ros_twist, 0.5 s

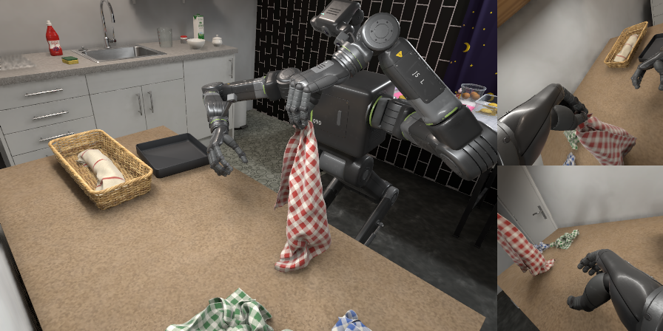R 463 -57 125, -15 81 -56, 98 20 2, 61, tips 14 9 125, 21 85 126, 4 85 126, -12 85 122, -27 87 110. L 485 174 346, 14 -8 -99, -84 51 -16, 0, tips 17 -43 125, 24 -54 127, 3 -48 126, -13 -47 121, -28 -49 109. Base. Camera 1006 583 603, -59 -64 -50, -75 66 4

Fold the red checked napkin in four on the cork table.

right_twist: {linear: {x: 0.026, y: -0.042, z: 0.003}, angular: {x: 0.24, y: 0.06, z: -0.27}}
right_gripper: {position: 0.060}
right_thumb: {thumb_x: 0.000, thumb_y: 0.000, thumb_z: 0.000}
right_index: {index_x: 0.000, index_y: 0.000, index_z: 0.000}
right_middle: {middle_x: 0.000, middle_y: 0.000, middle_z: 0.000}
right_ring: {ring_x: 0.000, ring_y: 0.000, ring_z: 0.000}
right_little: {little_x: 0.000, little_y: 0.000, little_z: 0.000}
left_twist: {linear: {x: 0.022, y: -0.090, z: 0.028}, angular: {x: -0.02, y: -0.02, z: 0.23}}
left_gripper: {position: 0.000}
left_thumb: {thumb_x: 0.000, thumb_y: 0.000, thumb_z: 0.000}
left_index: {index_x: 0.000, index_y: 0.000, index_z: 0.000}
left_middle: {middle_x: 0.000, middle_y: 0.000, middle_z: 0.000}
left_ring: {ring_x: 0.000, ring_y: 0.000, ring_z: 0.000}
left_little: {little_x: 0.000, little_y: 0.000, little_z: 0.000}
cmd_vel: {linear: {x: 0.000, y: 0.000}, angular: {z: 0.000}}
